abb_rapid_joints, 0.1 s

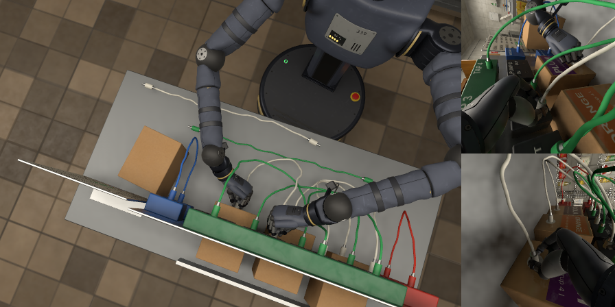R joints 55 25 -61 66 95 -42 -107, 682 -49 56, 69 22 -69, -30 95 0, 3, tips 21 34 124, 17 60 125, 7 45 63, -10 43 55, -22 42 51. L joints 107 31 -115 81 103 -23 -51, 701 86 242, 66 7 -75, -10 100 0, 4, tips 19 -34 124, 16 -59 125, 7 -45 63, -10 -43 55, -22 -42 51. Torso joints 606. Base. Camera 714 -30 1345, -13 -10 -99, -49 87 -2
T_ROB_R: MoveAbsJ [55.4,24.7,-61.3,66.4,94.5,-42.0,-107.2], vmax, fine, tool0;
T_ROB_R: g_MoveTo 3.2;
T_ROB_R: Set_thumb [20.7,34.3,123.7];
T_ROB_R: Set_index [16.7,59.8,125.3];
T_ROB_R: Set_middle [6.6,45.2,62.9];
T_ROB_R: Set_ring [-10.2,43.4,55.4];
T_ROB_R: Set_little [-22.0,42.3,50.8];
T_ROB_L: MoveAbsJ [106.8,31.0,-115.4,81.4,103.1,-23.3,-51.0], vmax, fine, tool0;
T_ROB_L: g_MoveTo 3.5;
T_ROB_L: Set_thumb [19.0,-33.6,123.6];
T_ROB_L: Set_index [16.0,-59.4,124.8];
T_ROB_L: Set_middle [6.7,-44.8,62.8];
T_ROB_L: Set_ring [-9.9,-43.3,55.4];
T_ROB_L: Set_little [-21.7,-42.0,50.9];
Set_torso [605.8];
Set_base [0.0,0.0,0.0];

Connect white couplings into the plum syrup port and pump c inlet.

T_ROB_R: MoveAbsJ [55.6,26.0,-63.6,68.9,92.4,-38.0,-102.5], vmax, fine, tool0;
T_ROB_R: g_MoveTo 0.0;
T_ROB_R: Set_thumb [19.3,66.3,108.7];
T_ROB_R: Set_index [21.6,28.2,109.6];
T_ROB_R: Set_middle [6.5,45.0,63.5];
T_ROB_R: Set_ring [-10.3,43.7,55.2];
T_ROB_R: Set_little [-21.6,42.3,50.8];
T_ROB_L: MoveAbsJ [109.5,29.7,-119.8,82.9,98.1,-20.6,-41.7], vmax, fine, tool0;
T_ROB_L: g_MoveTo 0.0;
T_ROB_L: Set_thumb [19.0,-63.6,109.6];
T_ROB_L: Set_index [21.2,-30.6,110.3];
T_ROB_L: Set_middle [6.7,-44.8,62.9];
T_ROB_L: Set_ring [-10.1,-43.1,55.4];
T_ROB_L: Set_little [-21.2,-41.9,51.2];
Set_torso [606.9];
Set_base [0.3,0.0,0.0];
